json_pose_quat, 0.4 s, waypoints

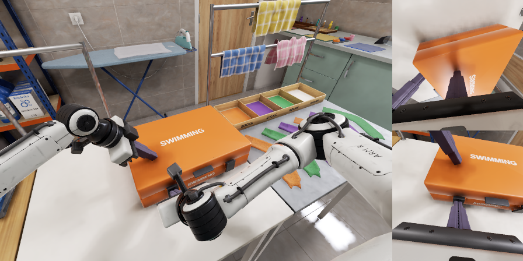R 441 -95 860, 66 4 -75, 5 -100 0, 0. L 566 -65 922, 18 -51 -84, 98 4 19, 0. Base. Head -24 40. Camera 146 -35 1361, 70 -31 -64, -41 -91 0
{"right": {"position": [0.441, -0.095, 0.860], "rotation": [0.011, -0.935, -0.025, -0.354], "gripper": 0.000}, "left": {"position": [0.566, -0.065, 0.922], "rotation": [0.255, 0.682, 0.674, -0.119], "gripper": 0.000}, "base": [0.000, 0.000, 0.000], "head": [-0.420, 0.699]}

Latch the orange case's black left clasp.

{"right": {"position": [0.434, -0.097, 0.864], "rotation": [0.010, -0.931, -0.022, -0.364], "gripper": 0.009}, "left": {"position": [0.565, -0.064, 0.928], "rotation": [0.251, 0.682, 0.676, -0.120], "gripper": 0.010}}
